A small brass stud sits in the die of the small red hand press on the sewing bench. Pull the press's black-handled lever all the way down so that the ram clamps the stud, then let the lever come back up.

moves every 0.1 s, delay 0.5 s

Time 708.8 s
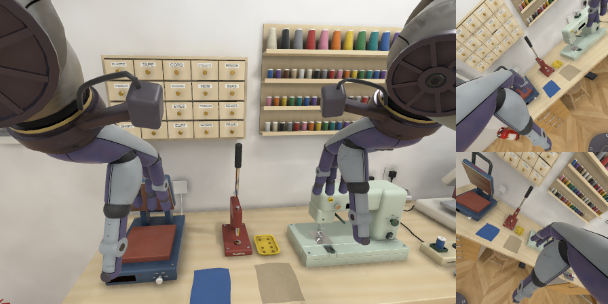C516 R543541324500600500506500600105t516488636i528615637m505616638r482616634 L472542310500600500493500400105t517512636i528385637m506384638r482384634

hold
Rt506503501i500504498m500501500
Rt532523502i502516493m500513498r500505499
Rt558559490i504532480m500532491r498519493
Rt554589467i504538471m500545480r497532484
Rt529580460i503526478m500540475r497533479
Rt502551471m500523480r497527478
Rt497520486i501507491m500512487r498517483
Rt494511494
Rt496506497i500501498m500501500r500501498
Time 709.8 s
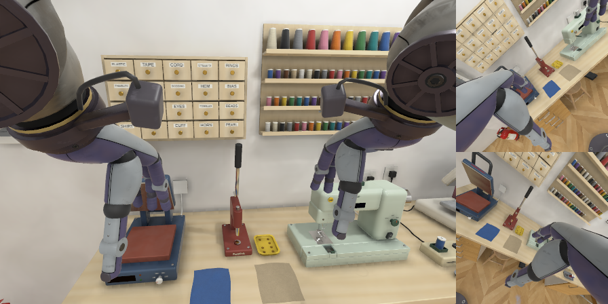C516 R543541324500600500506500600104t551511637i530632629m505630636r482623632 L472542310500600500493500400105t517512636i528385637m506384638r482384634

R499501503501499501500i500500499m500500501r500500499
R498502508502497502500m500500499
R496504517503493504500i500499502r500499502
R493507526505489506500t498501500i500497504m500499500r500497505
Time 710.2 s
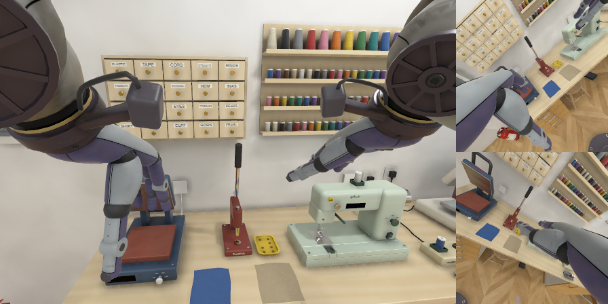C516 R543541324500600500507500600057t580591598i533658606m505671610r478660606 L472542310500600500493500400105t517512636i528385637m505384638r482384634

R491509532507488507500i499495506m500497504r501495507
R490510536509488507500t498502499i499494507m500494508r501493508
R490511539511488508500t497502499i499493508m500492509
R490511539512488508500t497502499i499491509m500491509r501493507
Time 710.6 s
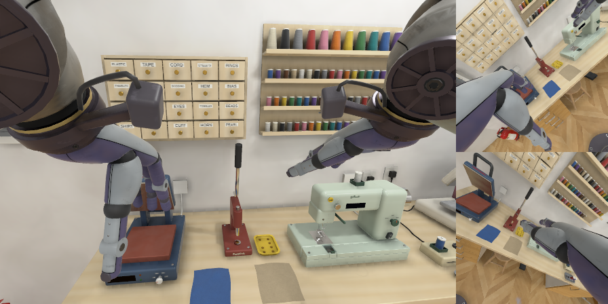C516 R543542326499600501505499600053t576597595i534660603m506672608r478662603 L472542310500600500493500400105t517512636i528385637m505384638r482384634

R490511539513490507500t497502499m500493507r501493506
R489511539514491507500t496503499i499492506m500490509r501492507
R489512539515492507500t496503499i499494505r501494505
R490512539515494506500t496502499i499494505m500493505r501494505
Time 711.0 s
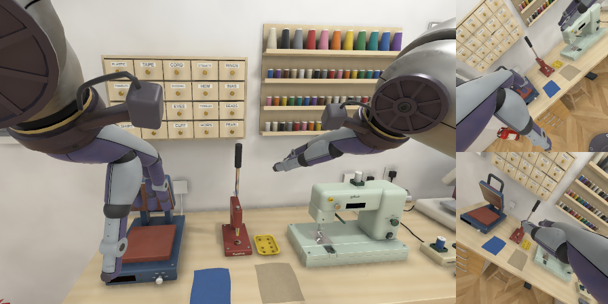C516 R539546339489599509488489599048t574598595i533656609m506670611r478657610 L472542310500600500493500400105t517512636i528385637m506384638r482384634

R489512539515495506500t498501499i499495504m500495504
R489512540516496506500t508494502i500499501m500498501r500499501
R489513539516498506500m500498501
R489513539516500506500t506496502i500499501m500497502r500499501
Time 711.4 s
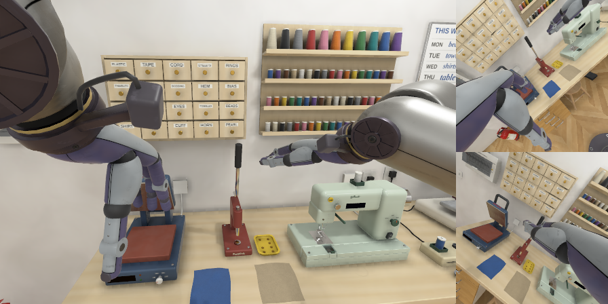C516 R534550357476594524474470592035t570600594i532646618m505659622r479648618 L472542310500600500493500400105t517512636i528385637m506384638r482384634

R488512538516500505500t500501500i500495503m500493505r500495503
R488512537516501504500t496503499i499492505m500489507r501492505
R489513538516504504500t497502499m500489506r501492504
R489513537516506504500i499491505m500487507r501489506
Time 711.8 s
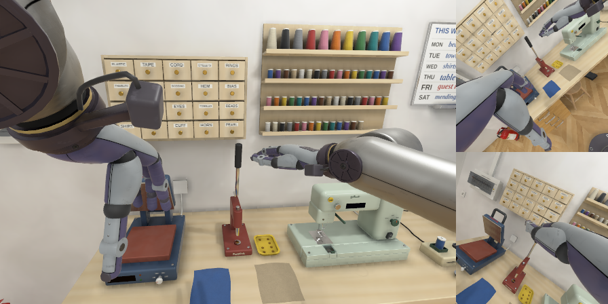C516 R529555374466585541470449581027t568602593i531640623m506651629r480643623 L472542310500600500493500400105t517512636i528385637m505384638r482384634

R489514538516508503500t497502499i499491504m500487506r501489506
R487514539517509502500t496502499m500488505r501489505
R487512536516510502500t505496501i500499500m500503498r500499501
R487512534515511502500m500507497r500502499
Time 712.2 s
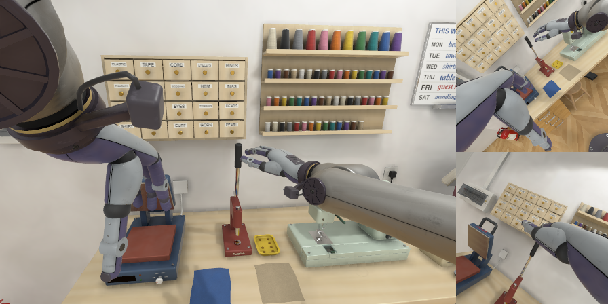C516 R523559392461570560475429566025t573599595i531636626m506644633r480639626 L472542310500600500493500400105t517512636i528385637m506384638r482384634

R489510528513510501500t506496502
R492507519509507500500
R496503511506505500500
R498501504
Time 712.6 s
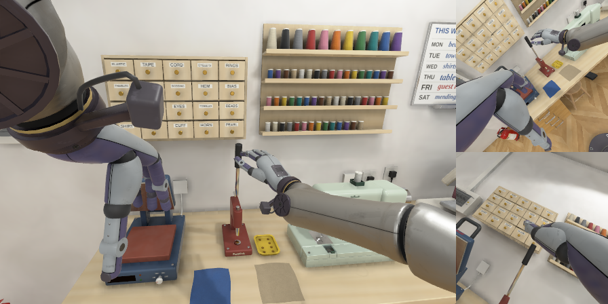C516 R518564409465551579484414549009t569601593i530625631m505628641r481626633 L472542310500600500493500400105t517512636i528385637m505384638r482384634

hold
hold
R499497509
R497493519501500501500
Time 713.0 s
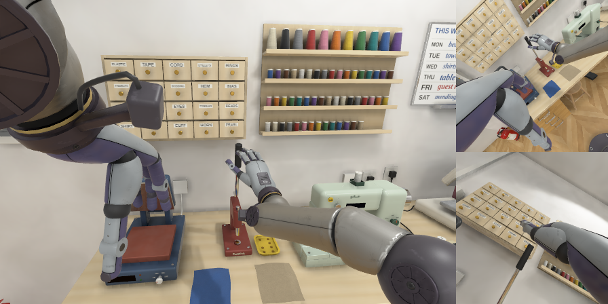C516 R515568422476535591491406534018t576596595i530627630m506635638r481627632 L472542310500600500493500400105t517512636i528385637m506384638r482384634

R496490529
R495487535502501501500
R495487537502501501500
R495489536502500501500
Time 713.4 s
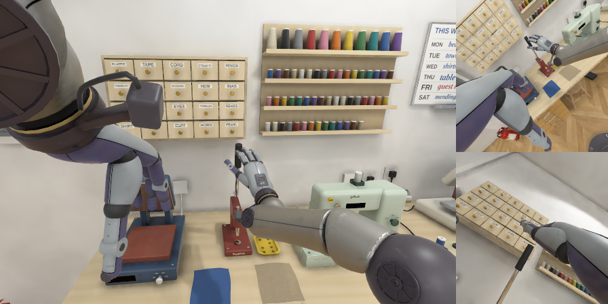C516 R514568423478533592492406532018t576597595i530627630m505635638r481627632 L472542310500600500493500400105t517512636i528385637m506384638r482384634

R496493532502500501500
R496497528
R497503521
R498510516500500499500
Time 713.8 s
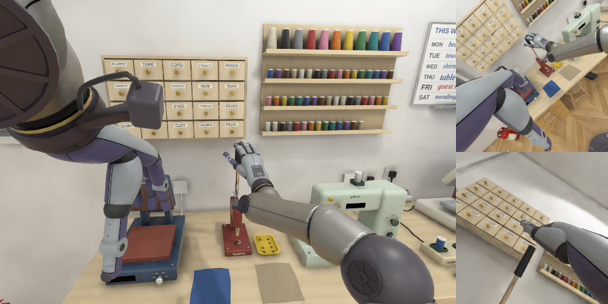C516 R513564435478532592493405531017t576597595i530627630m506635638r481627632 L472542310500600500493500400105t517512636i528385637m505384638r482384634

R499517512499500499500
R500518508498500499500
R499514502
R500507494
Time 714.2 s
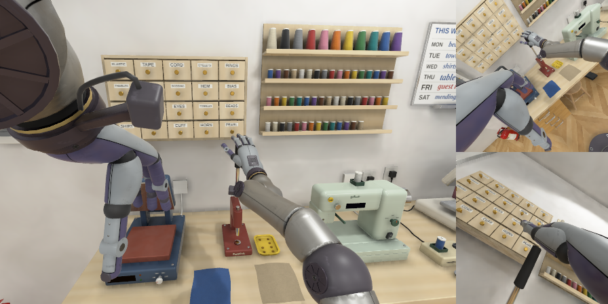C516 R511561449478530593494405529017t576597595i530627630m505635638r481627632 L472542310500600500493500400105t517512636i528385637m505384638r482384634

R501508488498501500500m500497502
R501510481m500495502
R502514473496501499500m500494503
R502518467494502499500m500493503
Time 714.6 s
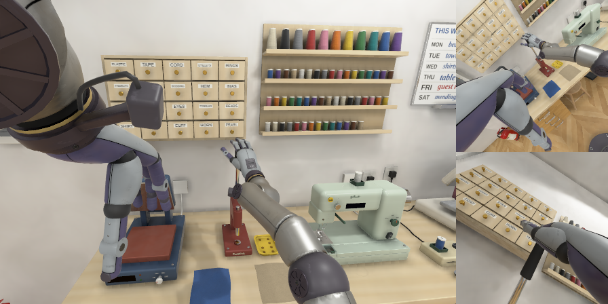C516 R510567454479532592493405531018t576597595i530627630m506636637r481627632 L472542310500600500493500400105t517512636i528385637m506384638r482384634

R502522463491503499500m500492504
R502525460489504498500m500492504
R502529459488504498500m500491504
R502532460487504498500m500491504
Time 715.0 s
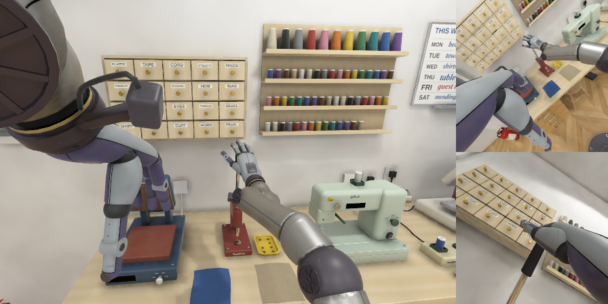C516 R511570449480533592493406532020t576597595i530627630m505640636r481627632 L472542310500600500493500400105t517512636i528385637m506384638r482384634

R501534464487504498500m500491503
R501536467488504498500m500491503
R501535473490503498500m500492503
R501535477493502498500
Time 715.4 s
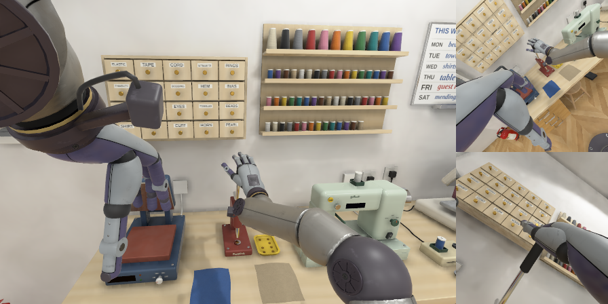C516 R512578433484542589493409542019t576597595i530627630m506638637r481627632 L472542310500600500493500400105t517512636i528385637m506384638r482384634

R501533482495501499500
R500531486m500494503
R500527490
R500523492
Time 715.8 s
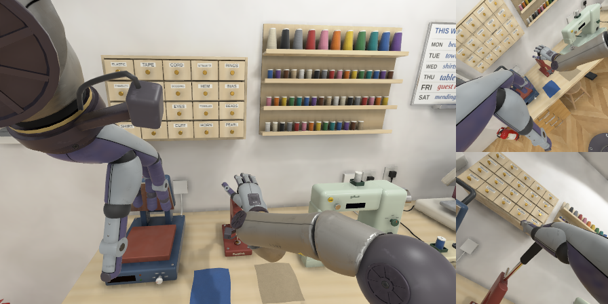C516 R513591417491556583495417555017t576597595i530627630m506635638r481627632 L472542310500600500493500400105t517512636i528385637m505384638r482384634

R500521494
R500519495
R500517496
R500516497
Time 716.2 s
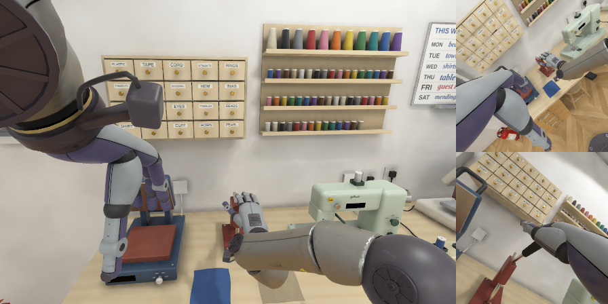C516 R514604409493561579495420560018t576597595i530627630m505635638r481627632 L472542310500600500493500400105t517512636i528385637m506384638r482384634

R500517496
R500518496m500488506
R499518497m500482509
R499519497m500477511
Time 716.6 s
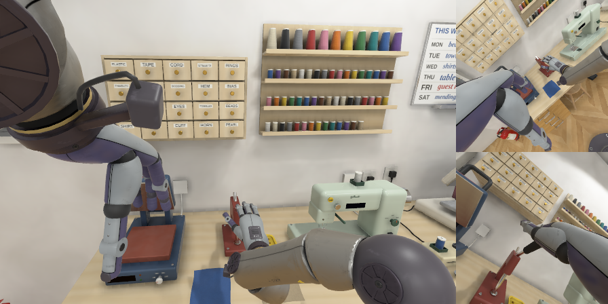C516 R514612406493561579495421561018t576597595i530627630m505636638r481627632 L472542310500600500493500400105t517512636i528385637m505384638r482384634

Rm500471513
R499516497m500467515
Rm500462517
Rm500459517
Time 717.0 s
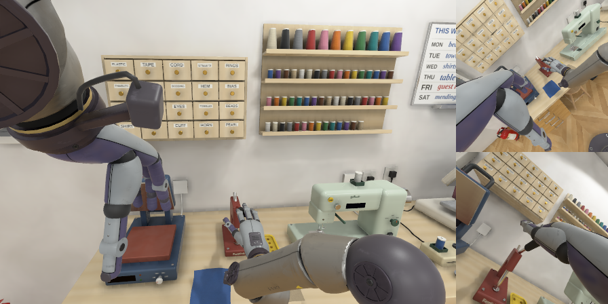C516 R514615405493560580495420560024t576597595i530627630m505647631r481627632 L472542310500600500493500400105t517512636i528385637m506384638r482384634

R499514497m500456517
R499507498m500453517
R499499500m500451517
R498490503m500454514
R498482507
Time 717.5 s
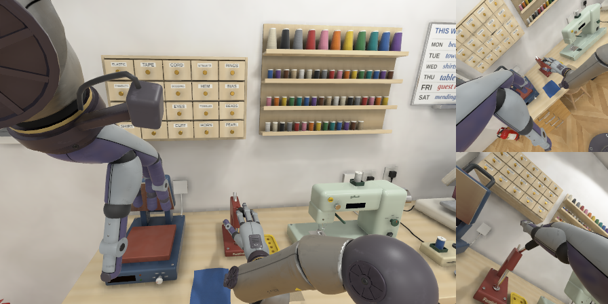C516 R514617405493559580495419559026t576597595i530627630m506651629r481627632 L472542310500600500493500400105t517512636i528385637m506384638r482384634

R497473512
R497465516500499500500m500483503
R497461522502498500500m500494501
R497461528505497501500m500499500
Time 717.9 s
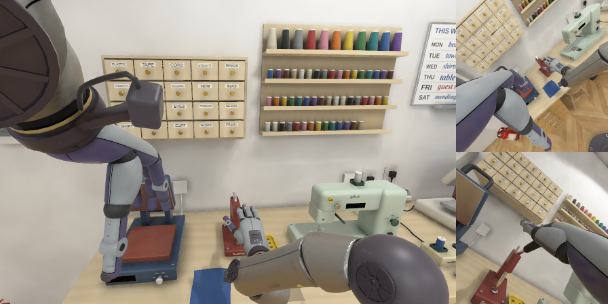C516 R514613406493560580495420560017t576597595i530627630m506633639r481627632 L472542310500600500493500400105t517512636i528385637m506384638r482384634

R498463534508496502500m500504499
R498466538511495502500m500507498
R497470541512495502500m500508498
R497473543512495502500m500509498
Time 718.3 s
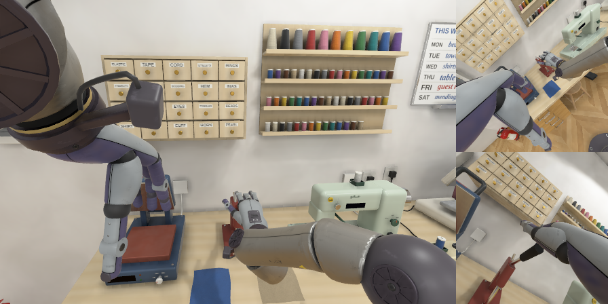C516 R514599412493560580495420560005t576597595i530627630m506610646r481627632 L472542310500600500493500400105t517512636i528385637m506384638r482384634

R497477542511495502500m500508498
R497481539509496502500m500506498
R497486533507498502500m500504498
R497489528505499501500m500502499
